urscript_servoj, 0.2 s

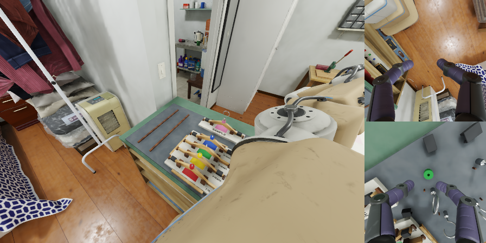R joints 67 116 -118 78 -43 18 -98, -17 -707 84, 0 0 -100, -91 41 0, 39, tips 0 -28 146, 0 27 147. L joints 110 34 -110 108 -77 14 50, 374 248 228, -1 0 -100, 39 92 0, 41, tips 0 29 146, 0 -29 146. Torso joints 634. Base. Head -48 43. Camera 69 -65 649, 49 -55 -68, -75 -67 0
servoj([1.1780, 2.0258, -2.0632, 1.3697, -0.7543, 0.3191, -1.7104]) # right
rq_move(177) # right
set_thumb([0.000, -0.028, 0.146]) # right
set_index([0.000, 0.027, 0.147]) # right
servoj([1.9282, 0.5857, -1.9111, 1.8862, -1.3501, 0.2391, 0.8704]) # left
rq_move(172) # left
set_thumb([0.000, 0.029, 0.146]) # left
set_index([0.000, -0.029, 0.146]) # left
set_torso([0.634])
set_base([0.000, 0.000, 0.0000])
set_head([-0.8420, 0.7487])

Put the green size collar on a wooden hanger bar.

servoj([1.1989, 2.0292, -2.1097, 1.3754, -0.7244, 0.3046, -1.7068]) # right
rq_move(176) # right
servoj([1.9291, 0.5852, -1.9110, 1.8851, -1.3511, 0.2403, 0.8696]) # left
